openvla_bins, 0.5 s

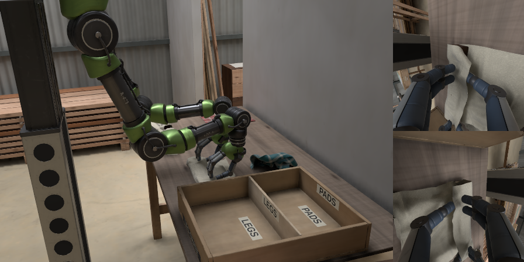R 68 166 1365, -60 79 14, -77 -52 -37, 12, tips 0 -15 145, 12 14 147, -12 14 146. L 23 114 1516, -61 78 13, 76 52 39, 12, tips 0 15 146, 12 -14 146, -12 -14 146. Base. Camera 685, -4 -94 -35

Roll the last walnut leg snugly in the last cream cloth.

136 128 130 128 130 125 25 128 128 128 128 128 128 128 128 128 139 128 131 129 129 126 25 128 128 128 128 128 128 128 128 128 128 128 128
